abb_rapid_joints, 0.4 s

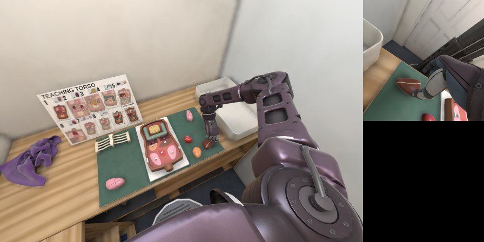R joints 85 50 -128 80 116 -81 -154, 371 -318 89, 0 1 -100, -99 11 0, 35, tips 13 7 104, 13 73 106, 5 37 62, -8 34 55, -18 33 50. Torso joints 763. Base. Camera 119 -33 676, 56 -24 -79, -40 -91 0
MoveAbsJ [85.2,50.5,-127.8,80.1,115.5,-80.8,-154.0], vmax, fine, tool0;
g_MoveTo 35.2;
Set_thumb [12.5,7.0,104.5];
Set_index [12.9,72.6,105.5];
Set_middle [5.4,37.0,61.9];
Set_ring [-8.2,34.3,55.0];
Set_little [-17.9,32.9,50.2];
Set_torso [763.0];
Set_base [0.0,0.0,0.0];

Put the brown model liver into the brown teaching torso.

MoveAbsJ [81.7,46.2,-128.7,79.3,109.4,-79.0,-159.6], vmax, fine, tool0;
g_MoveTo 39.1;
Set_thumb [12.6,4.4,104.3];
Set_index [12.9,74.4,105.3];
Set_middle [5.3,37.2,61.5];
Set_ring [-8.2,34.2,54.3];
Set_little [-17.8,32.9,50.3];
